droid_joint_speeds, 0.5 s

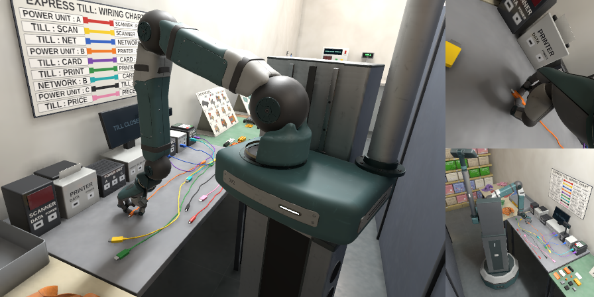R joints 79 62 120 -41 -18, 154 -446 797, -17 -8 -98, 44 -90 0, 0, tips 18 35 106, 19 56 107, 6 44 64. Torso joints 752. Base. Camera 522 288 1343, -68 -64 -36, -70 72 5

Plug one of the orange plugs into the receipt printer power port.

[-0.17, 0.00, -0.04, 0.07, 0.28, 1.00, 0.000, 0.000, 0.000, 0.000, 0.000, 0.000, 0.000, 0.001, -0.002, 0.000, 0.000, 0.000, 0.000]
